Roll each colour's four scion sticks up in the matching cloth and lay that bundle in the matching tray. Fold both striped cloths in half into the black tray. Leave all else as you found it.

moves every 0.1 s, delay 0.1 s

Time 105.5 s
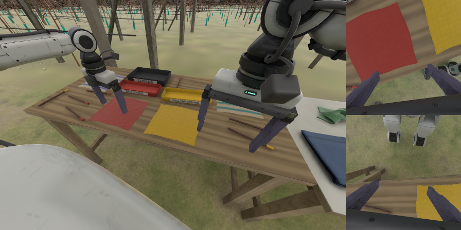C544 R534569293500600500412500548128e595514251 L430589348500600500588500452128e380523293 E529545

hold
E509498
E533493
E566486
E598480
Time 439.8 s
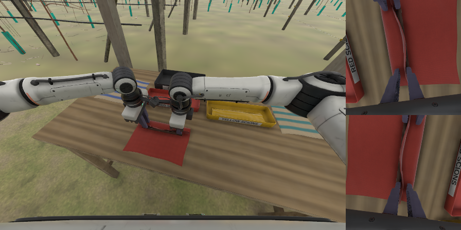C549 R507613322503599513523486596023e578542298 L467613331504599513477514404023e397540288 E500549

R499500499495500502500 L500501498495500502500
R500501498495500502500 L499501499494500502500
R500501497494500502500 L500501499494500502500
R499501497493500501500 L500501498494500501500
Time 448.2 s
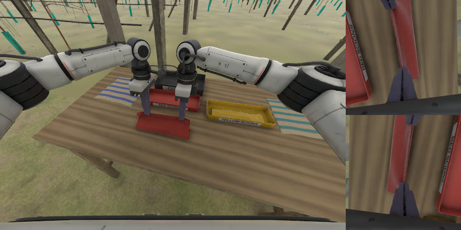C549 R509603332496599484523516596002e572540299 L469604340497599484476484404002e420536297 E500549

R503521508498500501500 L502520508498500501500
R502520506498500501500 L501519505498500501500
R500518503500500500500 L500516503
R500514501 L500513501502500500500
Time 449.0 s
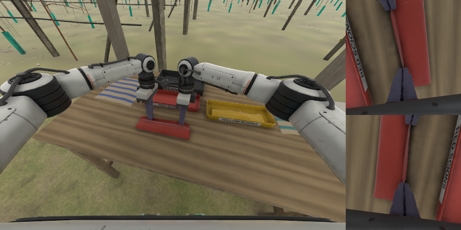C549 R510616335496598483523518596002e571546299 L470616343496599483476483404002e423542298 E500549

R500500500
hold
R500500500500500500510 L500500500500500500510
R500500500502500499506 L500500500501500500506
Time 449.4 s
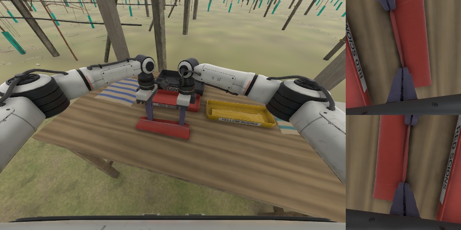C549 R510616335496599483523517596002e571546298 L470617343496599484476483404002e423543298 E500549

R500500500503500499511 L500500501503500500511
R500500500504500499500 L500500501504500499500
R500500500504500499517 L500500501504500499510e491497498
R500500501504500499500 L500500501504500499500e491495498
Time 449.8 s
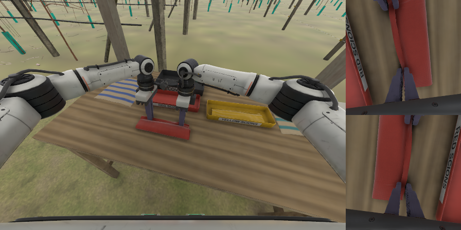C549 R510616334497599489523512597019e573546298 L470617343497599489476488404006e419542297 E500549

R500501501503500499506 L501500501504500499519
R500501501503500499500 L501501500503500499500
R500501501504500499500 L500501501503500499520
R501501502504500499500 L500501502504500499500
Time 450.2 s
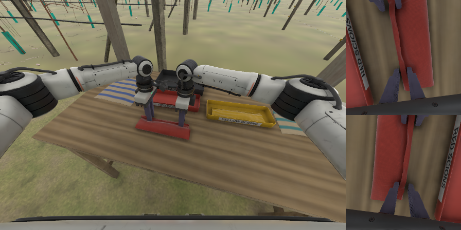C549 R510616335499600494523506597025e574545298 L470617343498600494476494403026e416541296 E500549

R501501502504500499500 L501501502504500499500
R501501503504500499500 L501501503504500499500
R501501505503500500500 L501501505503500499500
R502501508502500500500 L502501508502500499500
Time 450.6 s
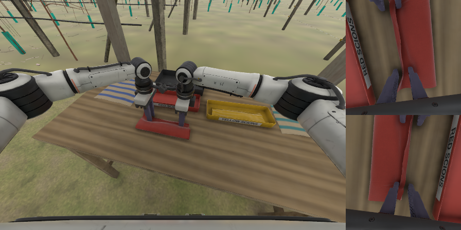C549 R510617337500600500523500597025e575545298 L470617345500600500476500403026e414541296 E500549

R503501512 L503500512501500499497
R504500515501500499500 L504500515501500500497
R504500516 L504500516501500500500
R503500514502500500500 L504500514502500500500
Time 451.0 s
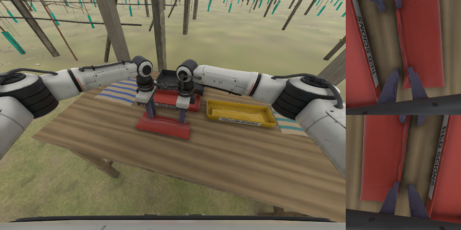C549 R512617343501600501524499597025e572544298 L472617351500600501476501403023e419542297 E500549

R503499512 L503500512
R502497507 L502497508
R500493502501500500500 L500492503501500499500
R499485497 L500485499
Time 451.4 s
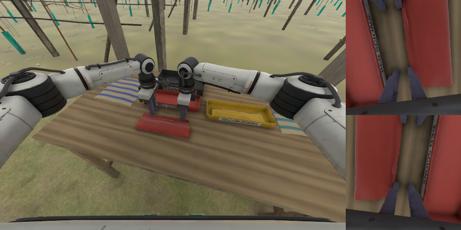C549 R512615346500600503524497597025e572543299 L472615354501600503476503403023e421541297 E500549

R499479492500500500514 L498479495500500500516
R496479483499500500500 L496479485499500501500
R493483474498500500527 L495483475498500501528e481487495
R492488469497500500500 L493488471
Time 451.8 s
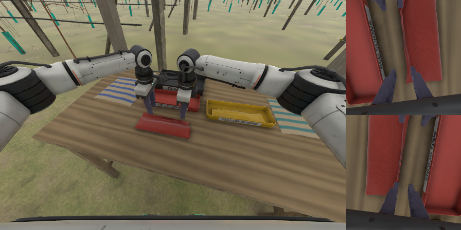C549 R511607339500600502524498597025e575539298 L471607348500600502476502403051e415536296 E500549

R493493470498500500534 L493493471498500500508
R493498474 L494499474
R494503477499500500507 L495503477498500500507
R496508480 L495508479
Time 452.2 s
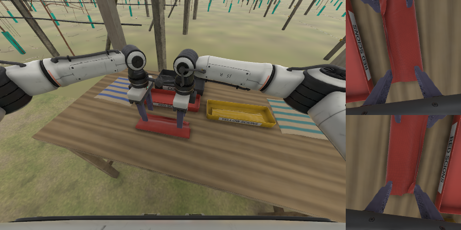C549 R508606327500600501524499597066e577539298 L468606336500600501476501403066e407536293 E500549

R496510483 L496510482
R497507490 L497507490
hold
hold
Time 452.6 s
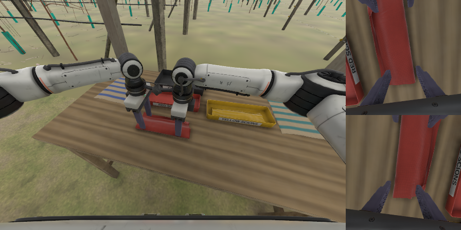C549 R507608322500600500524500597066e578541298 L467608332500600500476500403066e403537291 E500549

hold
R501500501500500500488 L501500501500500500488
R501501503500500500476 L501500502500500500476
R501501503 L500501503
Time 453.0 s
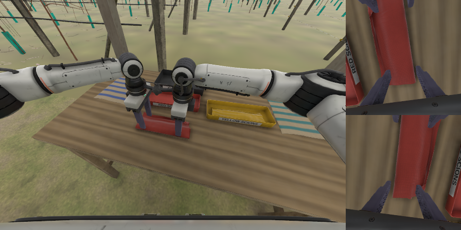C549 R507608323500600500524500597066e578541298 L467609332500600500476500403066e404537292 E500549

R500501502500500500464 L500501503500500500464
R500501503 L501501502
R501502503500500500475 L501502502500500500481
R501502502 L500502502
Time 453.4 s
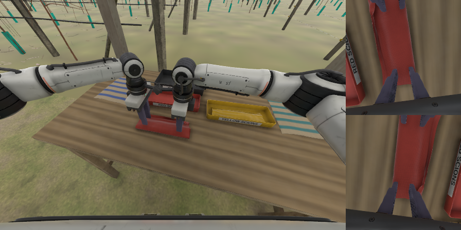C549 R507609324500600500524500597018e577541298 L468609333500600500476500403017e405537292 E500549

R501502502500500500490 L500502502500500500490
R500502502 L501502502
R500503502500500500494 L501503501500500500495
R501503502 L500503501
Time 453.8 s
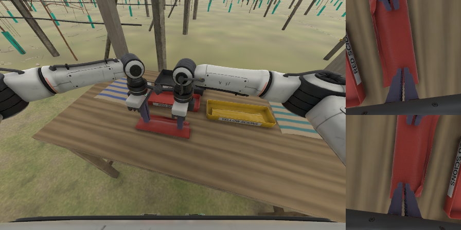C549 R507610325500600500524500597000e577542298 L468610334500600500476500403000e405538292 E500549

R501503501 L500504501
R501505501 L501505501
R500507501 L501506501
R500508502 L500507501
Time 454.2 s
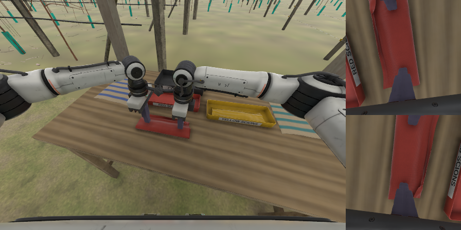C549 R508612325500600500524500597000e577543298 L468612334500600500476500403000e406539292 E500549

R500508501 L500508501
L500505500
R500501500
hold
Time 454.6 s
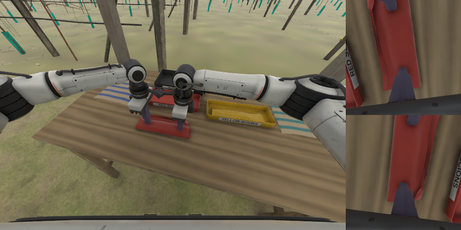C549 R507614326500600500524500597000e577544298 L468614334500600500476500403000e406540292 E500549

hold
R500501498 L499501498
R499501496 L499501496
R499501495 L499501495
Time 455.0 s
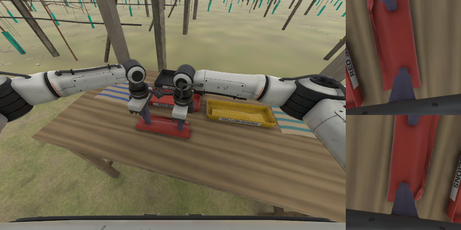C549 R507614325500600500524500597000e577544298 L468614334500600500476500403000e405540292 E500549

R498501494 L498501494
R498501493 L498501493
R498501492 L498501492
R498501492 L498502492e496498498
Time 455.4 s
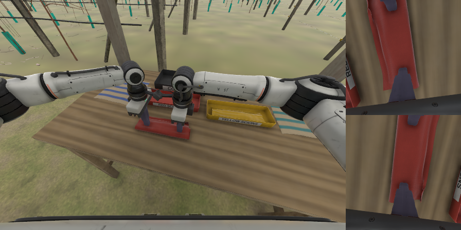C549 R507614322500600500524500597000e578544298 L467614331500600500476500403000e403540291 E500549

R498501492 L498502492e496498498
R498501491 L497501490e494497497
R498501490 L497502490e494499497
L498502494
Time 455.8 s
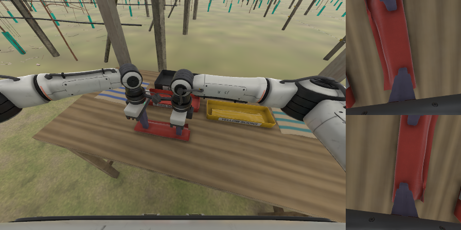C549 R506614318500600500524499597000e578544298 L466614327500600500476500403000e401539290 E500549

hold
hold
hold
hold
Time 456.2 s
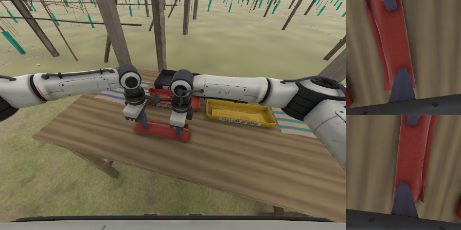C549 R506614318500600500524500597000e578544297 L466614326500600500476500403000e400539290 E500549

R499501496 L499501496
R498501492 L498501493
R497501491 L497502492
R497501492 L497502492
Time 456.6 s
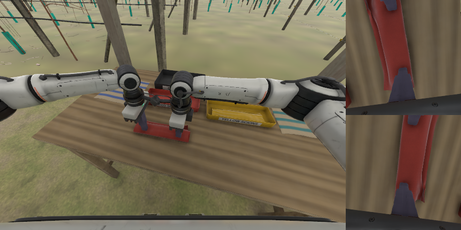C549 R505614315500600500524500597000e578544297 L465614324500600500476500403000e399539289 E500549

R497501491 L498501492
R498501492 L498502492
R498501495 L498502495
R499501498
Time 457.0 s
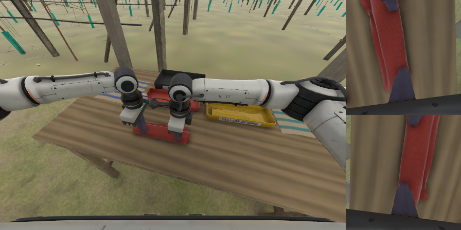C549 R504614312500600500524499597000e578545298 L465614321500600500476500403000e397539288 E500549

hold
hold
R500496500 L499497500
R500492500500500500513 L499492500500500501513
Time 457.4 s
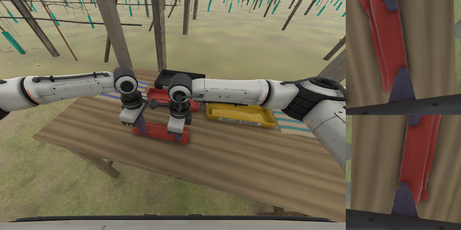C549 R504614311500600500524500597000e578544297 L464614321500600500476500403000e397539288 E500549

R500491501 L500491501
R500492501500500500531 L501493501500500500531
R500494502 L501495502
R500496503500500500540 L501496503500500500524
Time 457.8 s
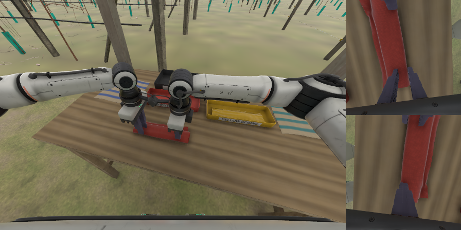C549 R504610312500600500524500597014e578542298 L465610321500600500476500403031e398537288 E500549

R501497505500500501535 L501496504
R502497506500500501532 L501497506500500500519
R502498507 L502498507
R501499507 L502499506
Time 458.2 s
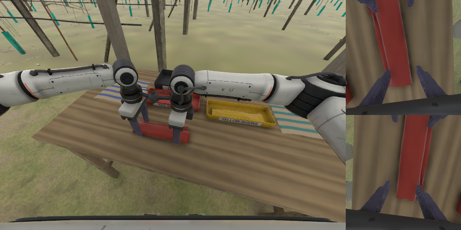C549 R505609314499600500524500597068e579542297 L465609324500600500476500403068e399537289 E500549

L501499504
hold
L500500500
hold
R501501501500500500503 L500502500500500500503
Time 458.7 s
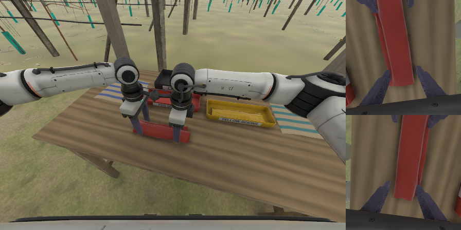C549 R505609315499600500524500597068e578542297 L465609325500600500476500403068e399537289 E500549

R501507502 L500508501
R501514503500500499504 L500514502
R500515502 L500515501
R500513501500500500500 L500513501
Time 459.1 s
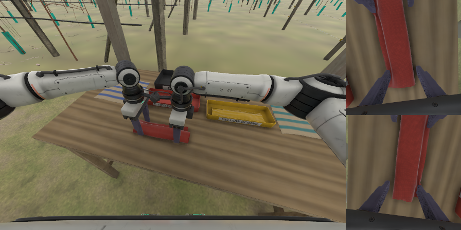C549 R505613316500600500524500597072e578544297 L465614325500600500476500403071e400539289 E500549

R500511500 L500511500
R500510500 L500509500
R500507500500500500497 L500506500
L500503500
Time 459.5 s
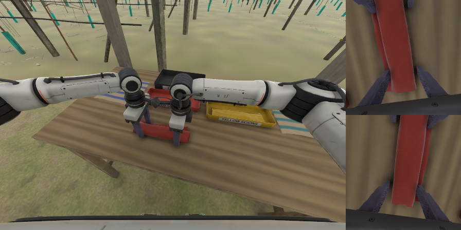C549 R505618316500600500524500597072e578546297 L465617325500600500476500403071e400541289 E500549

R500501500 L500502500
L500502500500500500497
R500501500499500500494 L500502500500500500492
hold
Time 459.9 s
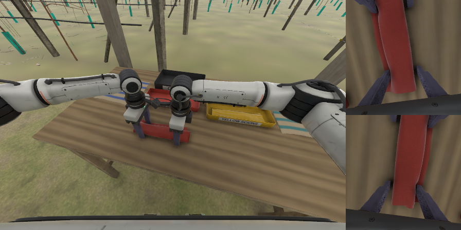C549 R505618317500600501524499597063e578546297 L466618325500600501476501403071e400541289 E500549

hold
hold
R500501500500500500494 L500501499499500500493
hold
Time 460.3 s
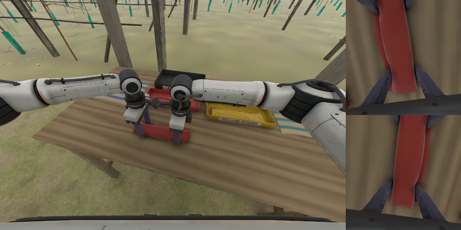C549 R505618317500600500524500597057e578546297 L466618326500600501476501403056e400541289 E500549

R501501501499500500492 L500502500499500500493
R501501502 L500502502
R501501503500500500492 L500502502499500500492
R501501503 L500502503
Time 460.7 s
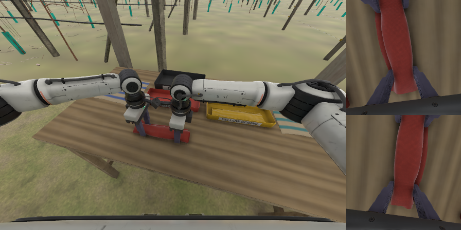C549 R505618317500600500524500597042e578546297 L466618326500600500476500403042e400541290 E500549

R501501504500500500494 L501502504500500500494
R501501505 L501502504
R501501504499500500493 L501502503499500500493
R501501504 L501502504
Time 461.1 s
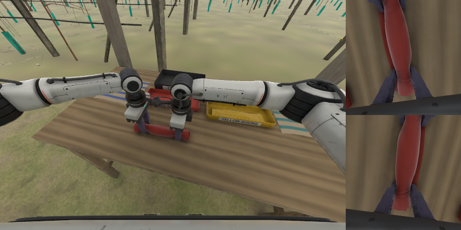C549 R506618319500600501524499597030e578546297 L466618328500600501476501403030e401542290 E500549

R501501504500500500494 L501502504499500500494
R501501504 L501502504
R501501504500500500493 L501502502500500501492
R501501504 L500502503
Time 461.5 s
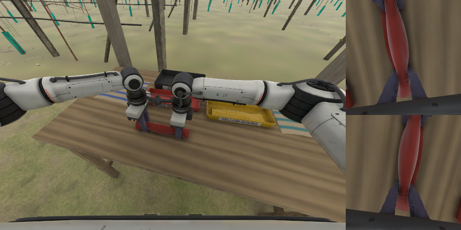C549 R506618320500600500523500597021e578546297 L466618329500600500476500403022e402542291 E500549

R502501507500501500490 L501502507501500500490
R503501511500501500490 L502502510
R502503505499500500492 L501504503499500500492
R501502503 L500504502
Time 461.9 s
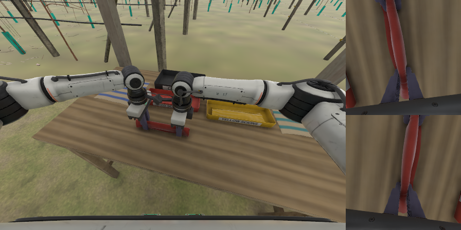C549 R506617322500600500523500597015e577546298 L467617331500600501477501403015e403541291 E500549

R501502504
L500504502
hold
hold
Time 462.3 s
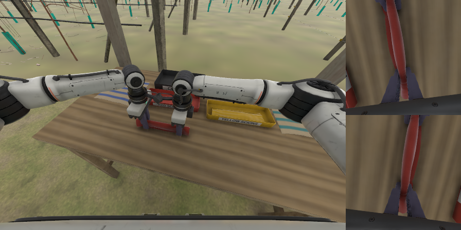C549 R507617322500600500523500597015e578546298 L467617331500600501477500403015e404541291 E500549

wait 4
R501501502
L500503500
hold
hold
hold
R500496501501499500500 L500498500e501495501
R500490502501498500500 L500492501500498500500
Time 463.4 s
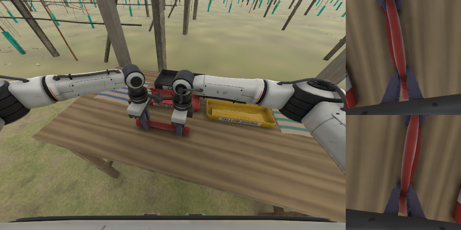C549 R507616322500600500522500597015e578545297 L467616331500600500477500403015e404540291 E500549

R501482503501499499500 L501483503501498500500
R501477505503499499500 L501477506503499499500
R502476511504499499500 L502476511504499499500
R504479517505500499500 L504479517505500499500
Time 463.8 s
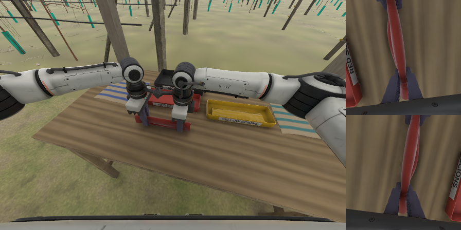C549 R507609324501600503521496598015e578540298 L467609333501600503479503402015e403536291 E500549

R507483526506500499500 L507483527506500499500
R509487535507500499500 L509487536507500499500
R510491540507499498500 L510491540508499499500
R510495541507499498500 L510495541508499498500e517497507
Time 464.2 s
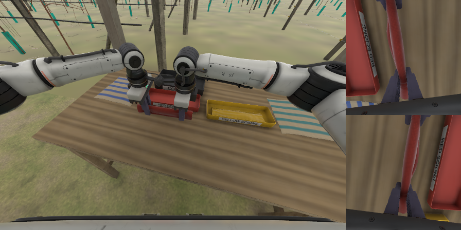C549 R510602337502599512521488597015e577536298 L471602346503599512479512403015e409534294 E500549

R510499540508500499500 L509499540507500498500e520498508
R509503537507500499500 L509502538507500499500
R509505535506500498500 L508505535507500499500
R508506533507500498500 L507506533507500499500
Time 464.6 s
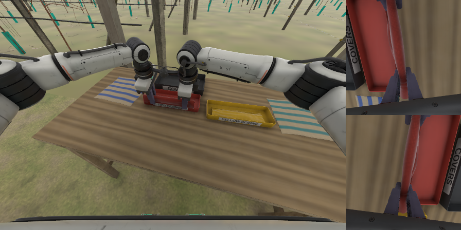C549 R514602354505598522521478595015e574536299 L475602363505597522479522405015e418535297 E500549

R507508528506500499500 L507508528506499499500
R506510524505500499500 L506509524506499499500
R505512520505499499500 L505511520505500499500
R504513517505500499500 L504513517504500499500
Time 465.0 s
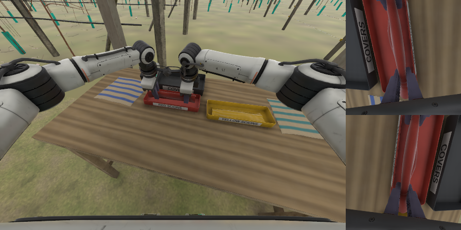C549 R518606367506595530520469593015e571538299 L478606376507595530480531407015e425539298 E500549

R504513514504500499500 L504513515504500499500
R503513512504500499500 L503512512504500499500
R502511511504500499500 L502511510504499499500
R502509509504500500500 L502509509504500499500
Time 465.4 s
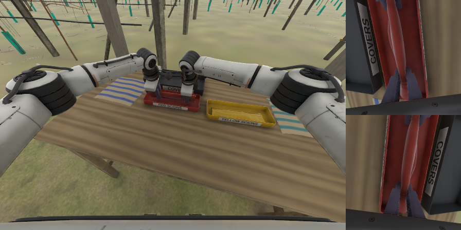C549 R519612373508593536520463591015e570541299 L479612382508593536481537409015e428542299 E500549

R502508507503500500500 L502508508503500500500
R502507506503500499500 L502507506503500500500
R501504504 L501504504
hold
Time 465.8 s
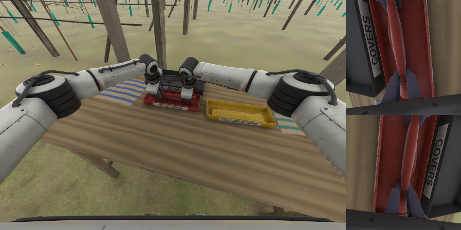C549 R520614376509592539519460589015e569543299 L480615384508592539480540411015e429544298 E500549

hold
hold
hold
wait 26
R500500500501500500500 L500500500501500500500
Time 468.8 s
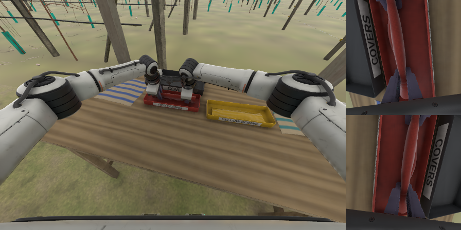C549 R520614376509591539519460589015e569543299 L480615384508591540480540411015e429544299 E500549

R500500501501500500504 L500500500501500500504
R500500501501500500500 L500500501501500500500
R500500500501500500510 L500500501501500499490
R501500500501500500500
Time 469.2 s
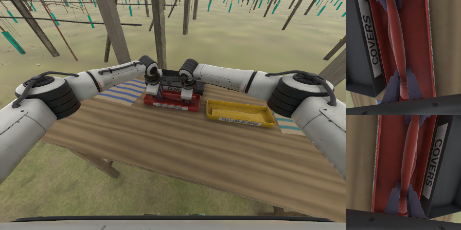C549 R520614376509591541519458589025e570543299 L480615385509591541481542411015e428545298 E500549

R501500500501500500494 L500499500501500500510
R500500500501500499500 L500499500501500500505
R500500500501500499497 L500499501501500500509
R500499500 L500499500e499497500
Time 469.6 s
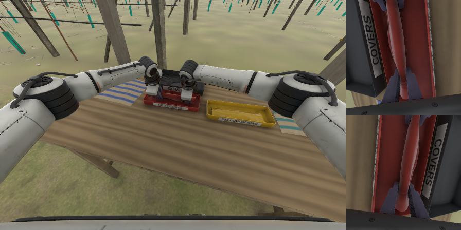C549 R520614376509590542519457588019e570543299 L480615385509590542481543412015e427545298 E500549

R500499500500500500509 L500499499500500499513e497496500
R500499498 L499499498
R499498497499500500513 L499499497499500500504
R499497497 L499498496
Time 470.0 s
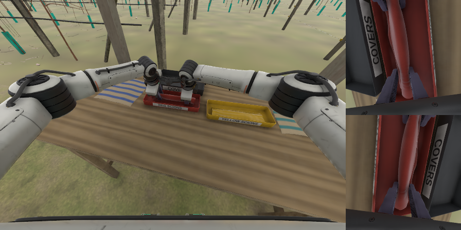C549 R520614375509590542519457588032e570542299 L480614384509590542481543412032e426543298 E500549

R499498497500500501504 L500498496500500500504
R499498497499500501500 L499497497499500500500
R499498497498500500503 L499498497498500501503
R499498497498500500500 L499498497
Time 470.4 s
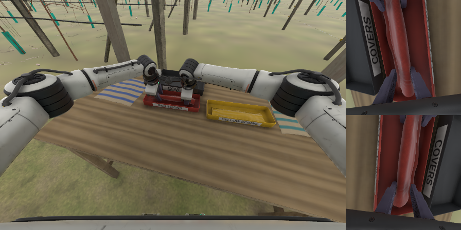C549 R519613374509591540519459589039e571542299 L480613383509591540481541411039e425542298 E500549

R499498497498500500503 L499499498498500500503
R500498497498500501500 L499499498498500500500
R499498498498500501500 L500499497498500501503
R500498498498500500500 L500497497498500501500
